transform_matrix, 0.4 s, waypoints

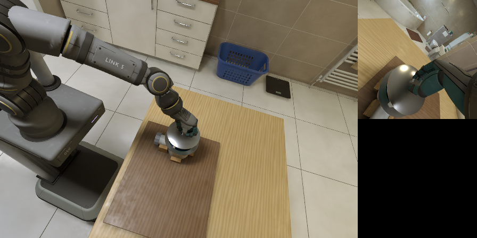R 534 149 153, 2 -2 -100, 100 0 2, 15, tips 13 26 104, 17 54 105, 4 54 105. Base. Camera 567 -187 698, -10 56 -82, 92 37 14
matrix: 0.000 1.000 0.024 0.534 1.000 0.000 -0.019 0.149 -0.019 0.024 -1.000 0.153; gripper: 0.015; thumb: 0.013 0.026 0.104; index: 0.017 0.054 0.105; middle: 0.004 0.054 0.105
base: 0.000 0.000 0.000

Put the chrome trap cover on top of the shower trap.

matrix: 0.000 1.000 0.024 0.534 1.000 0.000 -0.020 0.149 -0.020 0.024 -1.000 0.137; gripper: 0.001; thumb: 0.014 0.039 0.100; index: 0.017 0.044 0.102; middle: 0.004 0.049 0.103
